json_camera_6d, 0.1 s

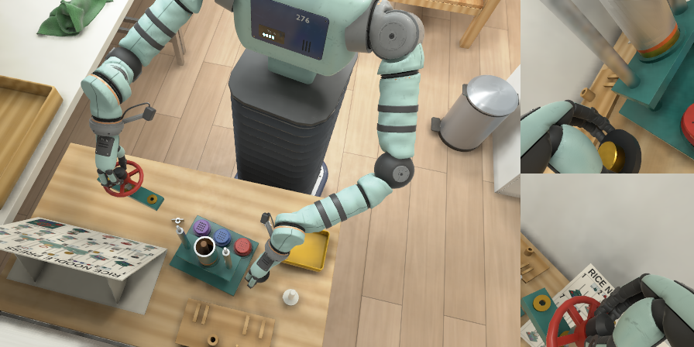R -312 2 879, -1 45 89, -25 86 -44, 20, tips 13 20 104, 20 52 106, 5 53 105. L -3 274 1094, -2 45 90, 64 -68 35, 48, tips 13 -7 104, 21 -67 105, 5 -67 105. Base. Camera 1164, 1 -45 -89
{"right": {"position": [-0.312, 0.002, 0.879], "rotation": [0.967, 0.232, -0.102, -0.252, 0.861, -0.442], "gripper": 0.020, "thumb": [0.013, 0.020, 0.104], "index": [0.020, 0.052, 0.106], "middle": [0.005, 0.053, 0.105]}, "left": {"position": [-0.003, 0.274, 1.094], "rotation": [-0.766, -0.581, 0.275, 0.643, -0.681, 0.350], "gripper": 0.048, "thumb": [0.013, -0.007, 0.104], "index": [0.021, -0.067, 0.105], "middle": [0.005, -0.067, 0.105]}, "base": [0.000, 0.000, 0.000]}

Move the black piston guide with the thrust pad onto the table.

{"right": {"position": [-0.312, 0.001, 0.877], "rotation": [0.967, 0.232, -0.101, -0.253, 0.861, -0.442], "gripper": 0.005, "thumb": [0.014, 0.040, 0.098], "index": [0.018, 0.041, 0.101], "middle": [0.005, 0.043, 0.100]}, "left": {"position": [-0.005, 0.301, 1.109], "rotation": [-0.767, -0.579, 0.277, 0.642, -0.679, 0.356], "gripper": 0.033, "thumb": [0.014, -0.024, 0.103], "index": [0.020, -0.059, 0.104], "middle": [0.005, -0.058, 0.103]}, "base": [0.000, 0.000, 0.000]}
